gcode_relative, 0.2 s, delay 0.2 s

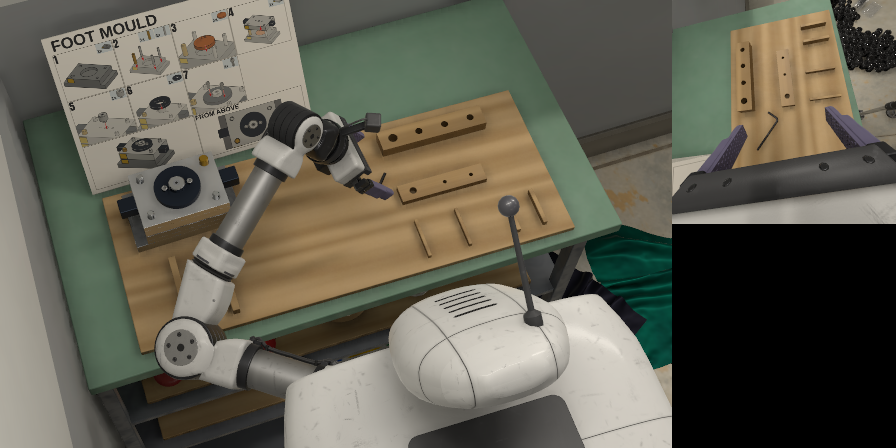R 695 -68 153, 5 -57 -82, -100 -9 0, 110. Base. Camera -196 278 1684, 46 -15 -88, -30 -95 1

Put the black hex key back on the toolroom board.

M2
